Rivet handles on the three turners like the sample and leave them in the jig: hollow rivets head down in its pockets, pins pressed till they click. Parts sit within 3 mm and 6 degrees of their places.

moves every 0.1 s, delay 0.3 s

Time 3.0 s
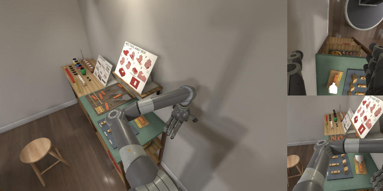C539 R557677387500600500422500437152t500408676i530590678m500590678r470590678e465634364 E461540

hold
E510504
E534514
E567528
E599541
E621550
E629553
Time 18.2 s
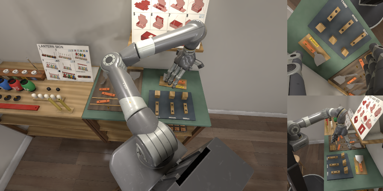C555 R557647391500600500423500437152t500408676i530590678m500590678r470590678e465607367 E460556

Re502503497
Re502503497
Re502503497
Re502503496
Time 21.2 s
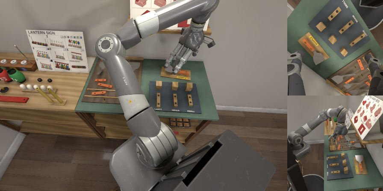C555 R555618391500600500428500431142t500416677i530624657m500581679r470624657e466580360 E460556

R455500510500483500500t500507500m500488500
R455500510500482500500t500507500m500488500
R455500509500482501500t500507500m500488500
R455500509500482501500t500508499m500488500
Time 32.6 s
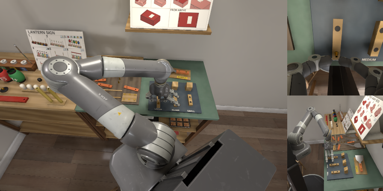C555 R518676366503600500599497489013t500481658i530625657m500517660r470625657e430582324 E460556

R457500530500505501500e489516487
R457500530501505501500e491515489
R457500530501506502500e493514493
R458500530501506502500
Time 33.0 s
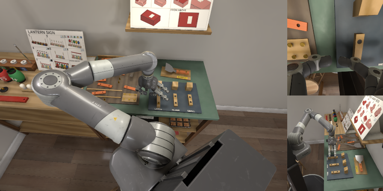C555 R503675377504600499598496482013t500481658i530625657m500517660r470625657e424589316 E460556

R458500530501505501500
R457500530501505501500
R457501529500505501500
R458501530500505501500e499516507
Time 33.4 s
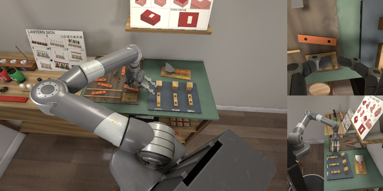C555 R481675392503600499596497472013t500481658i530625657m500517660r470625657e421596313 E460556

R459501530501505502500
R462503527501506502500
R469506522501505501500
R482510513501503501500
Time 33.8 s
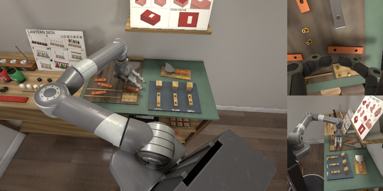C555 R464676403502600499594497465013t500481658i530625657m500517660r470625657e421602316 E460556

R495512505501502501500
R501507501
R501502500
hold
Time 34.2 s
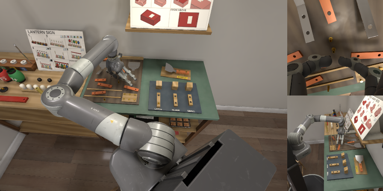C555 R453679411502600499591498459013t500481658i530625657m500517660r470625657e421607318 E460556

hold
R500506500
R500513500
R500515500e499514501
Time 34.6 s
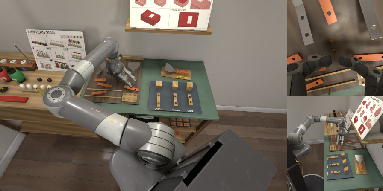C555 R453680411501600499591499459013t500481658i530625657m500517660r470625657e421608318 E460556

R500511500
R500506500
hold
hold
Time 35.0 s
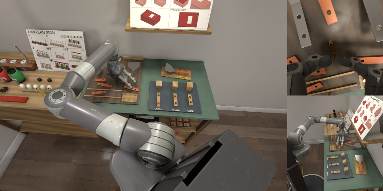C555 R453685411501600499591499459013t500481658i530625657m500517660r470625657e420612318 E460556

Rt500504500m500496500
Rm500495500
Rt500504500m500495500
Rt500504500m500495500
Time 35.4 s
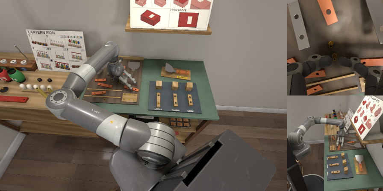C555 R453686411501600499591499459012t500482658i530625657m500516660r470625657e420613318 E460556

Rm500495500
Rt500504500m500495500
Rt500499500m500499500
Rt500501499i500497503m500497498r500497502
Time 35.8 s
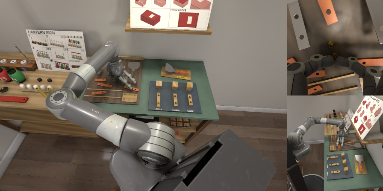C555 R453686411501600499591499459001t500486658i530625657m500510660r470625657e420613318 E460556

Ri500495505r500495504
Rt500502499i500494505m500496498r500493506
Ri500495504r500493505
R500499500i500496503r500492506
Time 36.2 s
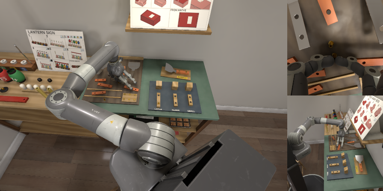C555 R453686411501600499591499459001t500486658i530623659m500510660r470622659e420613318 E460556

R500492500i500495503
R501484500500499499500i500495504r500496503
R506474497499496497500i500495504
R513469494498494495500
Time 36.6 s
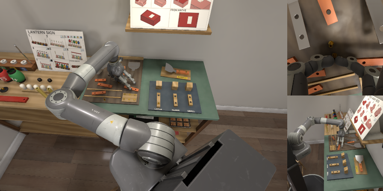C555 R453685411501600499591499459001t500486658i530616664m500510660r470613666e421612318 E460556

R527476488498494495500i500499501m500497498r500499501
R541489482498495496500e501488497
R546497479498495496500i500502498
R547499479498495495500i500503498
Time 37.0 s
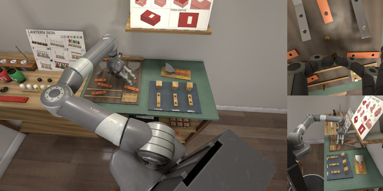C555 R460674408507600498594493466001t500486658i530612667m500510660r470611667e421602317 E460556

R546500479498494494500
R547500479498494494500i500499500
R547500479499495494500i500501499e501500502
R547500479499495495500e500502502
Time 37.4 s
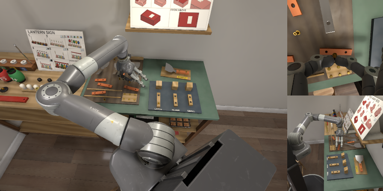C555 R480673399513599496596486474001t500486658i530616665m500510660r470611668e421599316 E460556

R546501479499494495500
R546501479499494494500
R547500479499495494500
R546501479499496495500
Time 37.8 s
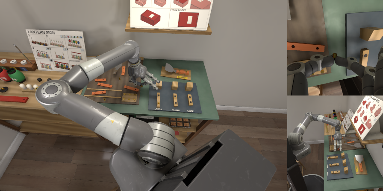C555 R504673388522598497596478484001t500486658i530613667m500510660r470611668e422597318 E460556

R539504483499496495500e503505510
R530508487499495495500e500511507
R516511492
R505511497500499498500
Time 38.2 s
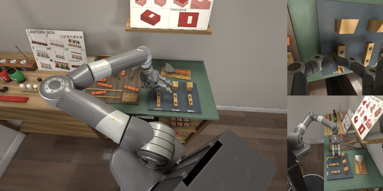C555 R521674380528596497596472490001t500486658i530613667m500510660r470611668e424597322 E460556

R500507500
hold
hold
hold
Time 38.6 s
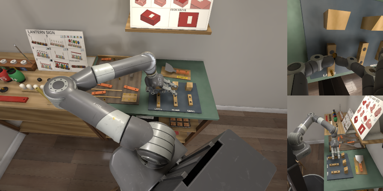C555 R525678378531595498595469493001t500486658i530613667m500510660r470611668e424601323 E460556

R500503501
R500506501
R500506500
R500504500
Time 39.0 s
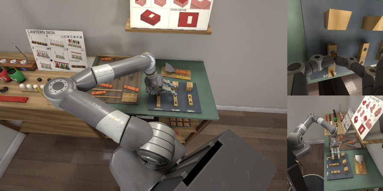C555 R525678378531595498595469493001t500486658i530613667m500510660r470611668e424601323 E460556

R500502500
R499502500
R498501500
R497500500500500501500
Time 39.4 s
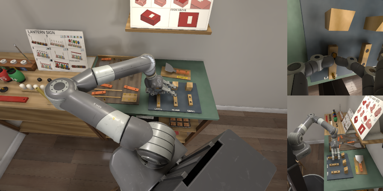C555 R525680379531595498595469493001t500486658i530613667m500510660r470611668e424602323 E460556

R499500500500500504500
R501501500501500508500
R503501500501500511500
R504501500501500513500
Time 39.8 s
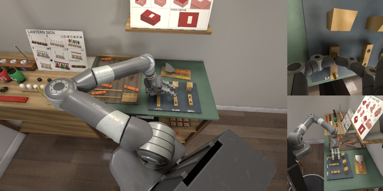C555 R524681379527596498596473493001t500486658i530613667m500509660r470611668e425601324 E460556

R504501500501500514500
R503501500501500513500
R502500500
R500500500500500502500
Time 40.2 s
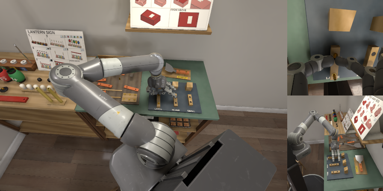C555 R525681379510599499599490493000t500486658i530613667m500510660r470611668e434588334 E460556

hold
hold
Ri500503498m500498499
Rt500501500i500501499m500499500
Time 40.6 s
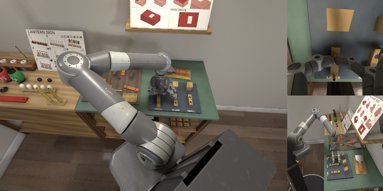C555 R525681379504600500600496493000t500486658i530613667m500510660r470611668e438583337 E460556

Rt500499500i500501500m500501500
Rt500497500m500502500
Rt500496500m500504500
Rt500495500i500499501m500505500
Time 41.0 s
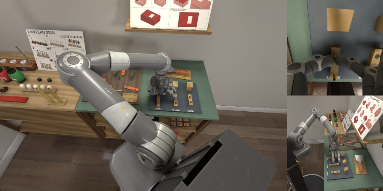C555 R525681378504600500600496493001t500486658i530614666m500510660r470611668e438584337 E460556

Rt500496500i500506496m500506500r500507495
Ri500507494m500505500r500510492
Ri500506495r500511492
Ri500505496r500508494
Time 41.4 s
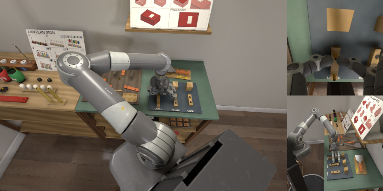C555 R525681378504600500600496493010t500481658i530614666m500515660r470612667e438584337 E460556

Rr500505496
Ri500505496r500502498
Ri500505495
Ri500505496
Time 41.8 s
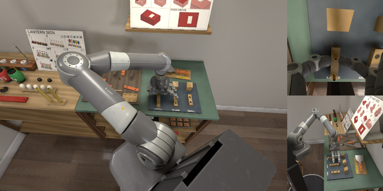C555 R525681378504600500600496493014t500480658i530620662m500518660r470624658e438584337 E460556

Rr500503497
R500499500t500496500m500504500r500504496
R500493500500499500500t500495500i500504496
R500487500500497500500m500504500
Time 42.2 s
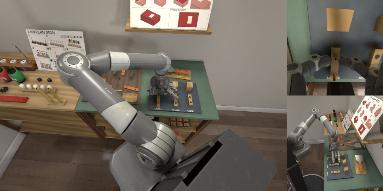C555 R525681378504600500600496493015t500480658i530621660m500518660r470621660e438584337 E460556

R501485500500491500500r500505496
R500488500500485500500i500504496e503486494
R498491500500482500500r500503497
R496494501500482500500
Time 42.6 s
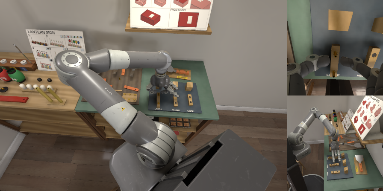C555 R525676379504600500600496503023t500476658i530622660m500522660r470624658e439579335 E460556

R494496501500482500500
R492497502500481499500
R489497502500481499500
R486497503500482500500
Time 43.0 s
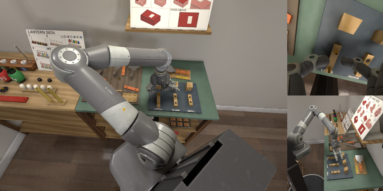C555 R524674379504600501596496527024t500475658i530622660m500523660r470625656e440573331 E460556

R484498504500482500500
R482499505500481500500e497493487
R479499505500481500500
R477499506500482500500
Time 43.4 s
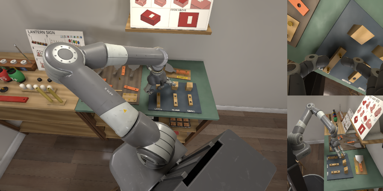C555 R518673380504600503584495554024t500475658i530622660m500523660r470625656e440567326 E460556

R479499506500482500500
R481500505500482500500
R483500504500482500500
R484500504500482500500
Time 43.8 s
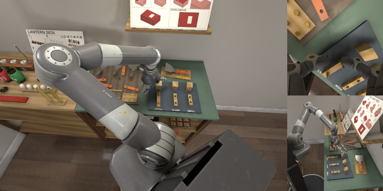C555 R508672383503600504563495578024t500475658i530622660m500523660r470625656e439564320 E460556

R484500504501482500500
R484500504501482500500e502493492
R484499504500482500500e503493494
R484500504500481500500e505492495
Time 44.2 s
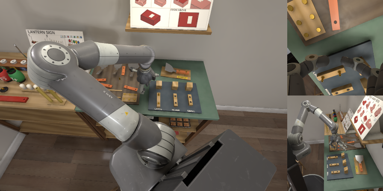C555 R500672385502600505539494592024t500475658i530622660m500523660r470625656e440560315 E460556

R484500504500481500500
R484500504500482500500
R484500504501482500500
R484500505501482501500
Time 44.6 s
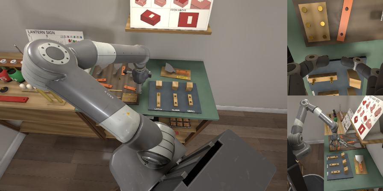C555 R493672387501600505511494599024t500475658i530622660m500523660r470625656e442556313 E460556

R484499504500481501500
R484499504500481500500e505494498
R484500504500482500500e504496498
R484500504500482500500e506495499
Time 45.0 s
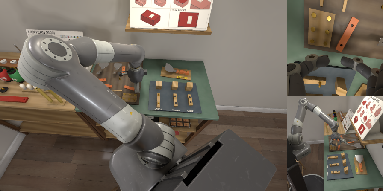C555 R486672389499600506482494598024t500475658i530622660m500523660r470625656e445552311 E460556

R485500505501482500500e507494500
R485500504501482500500e506494500
R483500504500481501500e506495501
R484500504500481501500e507495502
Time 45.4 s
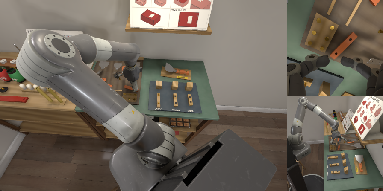C555 R480672391498600506458494591024t500475658i530622660m500523660r470625656e448550310 E460556

R485500504500482500500
R484499504500482500500
R484500505500482500500
R484500505500481501500
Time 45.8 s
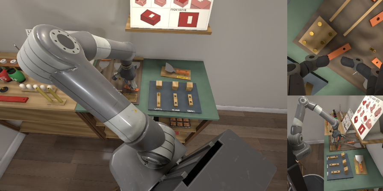C555 R472672392496600505434493575024t500475658i530622660m500523660r470625656e450548311 E460556

R484500504500481501500
R484499504501482501500e503499503
R484500504501482500500
R484500504500482500500
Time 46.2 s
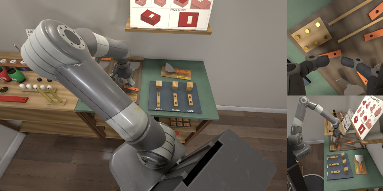C555 R465672394494600503415493552024t500475658i530622660m500523660r470625656e453546313 E460556

R484500505500481501500
R484500505500481501500
R484500504500482500500
R483499504500482500500
